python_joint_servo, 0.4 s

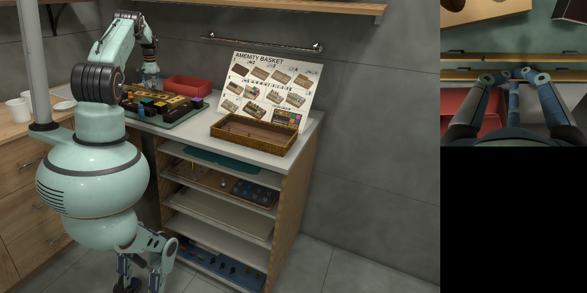R joints -28 58 49 -4 65 -29, 575 321 864, -1 0 -100, 53 85 0, 1, tips 0 -5 147, 6 4 146, -10 7 147. Torso joints 265. Base. Camera -613 -717 1390, 77 40 -50, 47 -88 2
arm.servo_j([-0.492, 1.019, 0.862, -0.071, 1.139, -0.500])
arm.gripper.move(0.001)
arm.move_thumb(0.000, -0.005, 0.147)
arm.move_index(0.006, 0.004, 0.146)
arm.move_middle(-0.010, 0.007, 0.147)
torso.move(0.265)
base.move(0.000, 0.000, 0.000)

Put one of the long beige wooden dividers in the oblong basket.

arm.servo_j([-0.495, 0.980, 0.854, -0.070, 1.186, -0.501])
arm.gripper.move(0.000)
arm.move_thumb(0.000, 0.007, 0.140)
arm.move_index(-0.007, -0.004, 0.137)
arm.move_middle(0.003, -0.002, 0.138)
